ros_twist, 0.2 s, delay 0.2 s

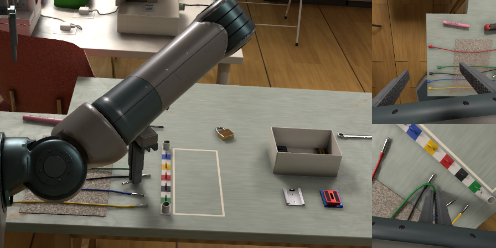R 471 -432 741, 0 0 -100, -92 -39 0, 5. L 654 -65 1007, 0 0 -100, 0 -100 0, 128. Camera -817 -268 1725, 83 -18 -53, -17 -98 7

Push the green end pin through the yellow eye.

right_twist: {linear: {x: 0.068, y: -0.036, z: 0.083}, angular: {x: 0.01, y: -0.01, z: 1.76}}
right_gripper: {position: 0.000}
left_twist: {linear: {x: -0.001, y: 0.001, z: 0.001}, angular: {x: 0.00, y: 0.00, z: 0.00}}
left_gripper: {position: 0.128}
